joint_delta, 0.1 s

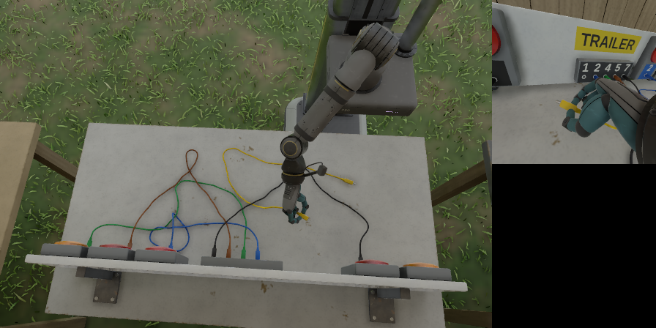R joints 18 34 -19 100 99 36 -64, 576 -200 80, 41 47 -78, 81 -58 7, 2, tips 15 27 90, 16 47 91, 6 37 53. Torso joints 495. Base. Camera 789 -312 1120, -33 -5 -94, -6 100 -4

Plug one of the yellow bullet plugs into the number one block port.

R461497498497615336525498t502513493i502488493m500500500
